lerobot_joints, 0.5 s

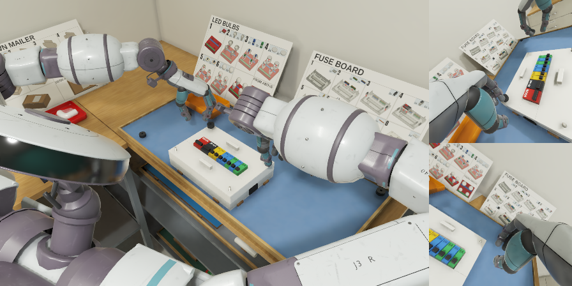R joints 152 55 -104 132 69 -88 95, 645 -182 160, 0 0 -100, 95 -32 0, 22, tips 21 37 153, 34 79 154, 9 79 155. L joints 143 51 -105 103 105 -49 -8, 768 133 126, 0 0 -100, -54 84 0, 36, tips 21 -30 153, 33 -86 154, 9 -86 154. Torso joints 278. Camera -44 -398 824, 66 38 -65, 46 -89 -6
{"right_j1.pos": 151.6, "right_j2.pos": 54.8, "right_j3.pos": -104.1, "right_j4.pos": 131.8, "right_j5.pos": 68.5, "right_j6.pos": -88.3, "right_j7.pos": 95.2, "right_grip.pos": 19, "right_thumb_x.pos": 21.2, "right_thumb_y.pos": 36.6, "right_thumb_z.pos": 153.1, "right_index_x.pos": 33.5, "right_index_y.pos": 78.9, "right_index_z.pos": 154.4, "right_middle_x.pos": 9.2, "right_middle_y.pos": 79.2, "right_middle_z.pos": 154.6, "left_j1.pos": 143.3, "left_j2.pos": 50.9, "left_j3.pos": -104.9, "left_j4.pos": 103.4, "left_j5.pos": 105.0, "left_j6.pos": -49.2, "left_j7.pos": -8.5, "left_grip.pos": 30, "left_thumb_x.pos": 20.8, "left_thumb_y.pos": -29.7, "left_thumb_z.pos": 153.3, "left_index_x.pos": 33.3, "left_index_y.pos": -86.0, "left_index_z.pos": 154.2, "left_middle_x.pos": 9.0, "left_middle_y.pos": -85.8, "left_middle_z.pos": 154.0, "t1.pos": 277.6}

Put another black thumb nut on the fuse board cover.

{"right_j1.pos": 151.7, "right_j2.pos": 54.7, "right_j3.pos": -104.0, "right_j4.pos": 131.8, "right_j5.pos": 68.7, "right_j6.pos": -88.4, "right_j7.pos": 95.2, "right_grip.pos": 19, "right_thumb_x.pos": 21.3, "right_thumb_y.pos": 36.1, "right_thumb_z.pos": 153.3, "right_index_x.pos": 33.2, "right_index_y.pos": 79.3, "right_index_z.pos": 154.9, "right_middle_x.pos": 9.2, "right_middle_y.pos": 78.8, "right_middle_z.pos": 154.7, "left_j1.pos": 150.0, "left_j2.pos": 59.7, "left_j3.pos": -110.5, "left_j4.pos": 117.3, "left_j5.pos": 72.9, "left_j6.pos": -58.2, "left_j7.pos": 49.2, "left_grip.pos": 32, "left_thumb_x.pos": 21.0, "left_thumb_y.pos": -28.5, "left_thumb_z.pos": 153.4, "left_index_x.pos": 33.1, "left_index_y.pos": -87.8, "left_index_z.pos": 154.1, "left_middle_x.pos": 9.3, "left_middle_y.pos": -86.7, "left_middle_z.pos": 153.8, "t1.pos": 276.8}
